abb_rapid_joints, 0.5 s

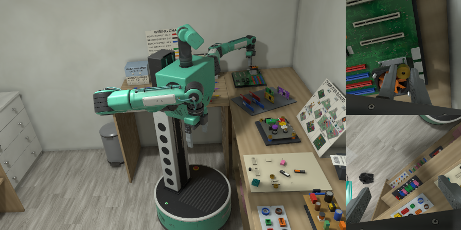R joints 14 115 4 119 121 -94 28, 382 -453 359, 0 0 -100, 0 100 0, 110. L joints 107 117 -98 52 80 -90 -57, 53 958 102, 1 0 -100, -14 99 0, 21. Torso joints 601. Base. Camera 935 -1310 1085, -53 68 -51, 82 56 -11
T_ROB_R: MoveAbsJ [14.0,115.1,4.3,119.1,120.7,-93.9,28.1], vmax, fine, tool0;
T_ROB_R: g_MoveTo 110.0;
T_ROB_L: MoveAbsJ [106.5,117.4,-98.2,52.1,80.4,-90.3,-56.6], vmax, fine, tool0;
T_ROB_L: g_MoveTo 21.3;
Set_torso [601.1];
Set_base [0.0,0.0,0.0];

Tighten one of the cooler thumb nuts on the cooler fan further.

T_ROB_L: MoveAbsJ [105.4,117.2,-98.4,51.9,81.4,-89.8,-76.4], vmax, fine, tool0;
T_ROB_L: g_MoveTo 16.5;
Set_base [-0.1,0.1,0.0];
